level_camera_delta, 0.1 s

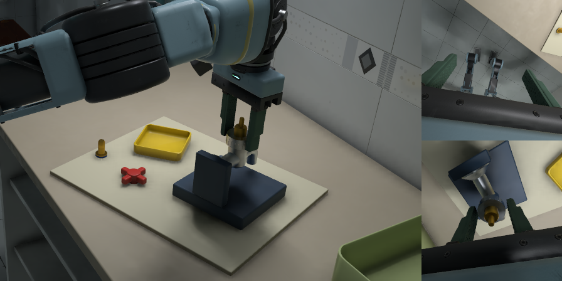R 93 481 898, 0 100 0, -65 0 76, 49. L -393 313 1076, 0 100 0, 81 0 -59, 110. Base. Camera 603, 5 48 87, 100 -10 0

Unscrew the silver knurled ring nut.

R500499500500554500500 L500500500 B500500500
